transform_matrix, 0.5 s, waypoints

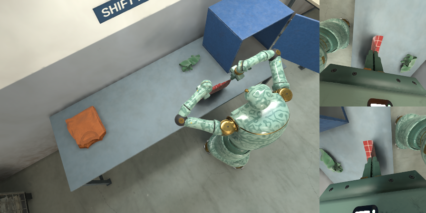R 419 -83 251, 16 1 -99, -99 -1 -16, 2. L 416 225 253, 16 -1 -99, 99 3 16, 2. Base. Camera -42 685 1547, 39 -9 -92, -47 -88 -11
right matrix: 0.016 -0.988 0.156 0.419 -1.000 -0.015 0.008 -0.083 -0.006 -0.156 -0.988 0.251; gripper: 0.002
left matrix: -0.024 0.986 0.163 0.416 1.000 0.025 -0.007 0.225 -0.011 0.162 -0.987 0.253; gripper: 0.002
base: 0.000 0.000 0.000

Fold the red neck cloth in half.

right matrix: 0.016 -0.980 0.199 0.413 -1.000 -0.015 0.006 -0.045 -0.003 -0.199 -0.980 0.304; gripper: 0.001
left matrix: -0.023 0.979 0.200 0.410 1.000 0.025 -0.009 0.264 -0.014 0.200 -0.980 0.307; gripper: 0.000
